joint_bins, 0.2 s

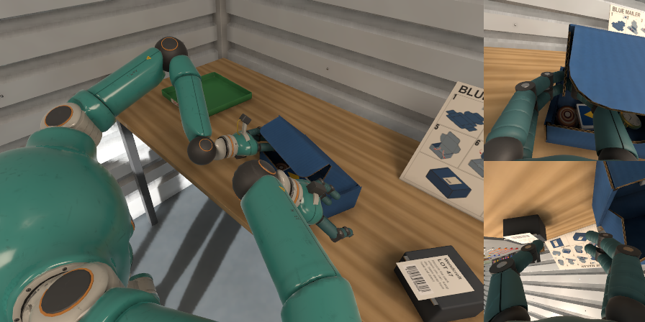R joints 130 81 -80 135 55 -87 13, 562 -201 941, 78 -12 -61, 24 96 12, 64, tips 0 -42 146, 12 40 147, -12 40 147. L joints 136 57 -109 131 -164 96 37, 602 109 914, 98 7 -19, 9 -99 9, 0, tips 0 8 145, 12 -6 146, -12 -7 146. Torso joints 305. Base. Camera 215 -473 1424, 32 68 -65, 90 -43 0

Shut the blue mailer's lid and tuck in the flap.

137 119 136 106 157 116 134 144 128 128 128 128 128 128 128 128 128 128 128 128 128 128 128 128 0 128 128 128 128 128 128 128 128 128 128 128 128 128
